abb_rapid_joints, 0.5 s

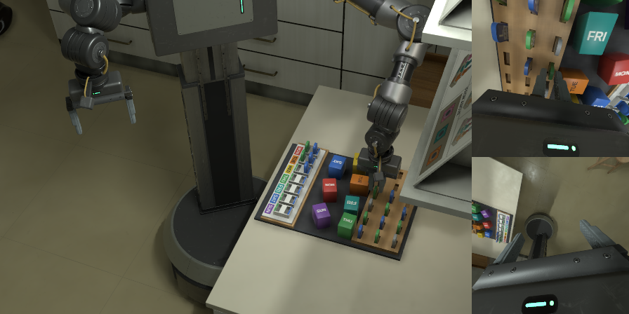R joints 141 27 -135 87 -77 45 136, 542 -327 521, 0 0 -100, 0 -100 0, 110. L joints 80 41 -116 86 -57 -5 100, 511 353 60, -1 0 -100, -59 -81 1, 16. Torso joints 877. Base. Camera 1781 -226 1606, -69 10 -71, 22 97 -7
T_ROB_R: MoveAbsJ [141.1,27.2,-135.1,86.7,-77.5,44.7,136.3], vmax, fine, tool0;
T_ROB_R: g_MoveTo 110.0;
T_ROB_L: MoveAbsJ [79.6,40.5,-115.7,85.9,-57.4,-5.3,99.7], vmax, fine, tool0;
T_ROB_L: g_MoveTo 16.3;
Set_torso [876.8];
Set_base [0.0,0.0,0.0];

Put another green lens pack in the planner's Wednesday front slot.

T_ROB_R: MoveAbsJ [141.2,27.0,-135.2,86.5,-77.6,44.9,136.1], vmax, fine, tool0;
T_ROB_L: MoveAbsJ [79.3,39.7,-117.4,85.0,-55.3,-5.2,99.8], vmax, fine, tool0;
Set_torso [875.5];
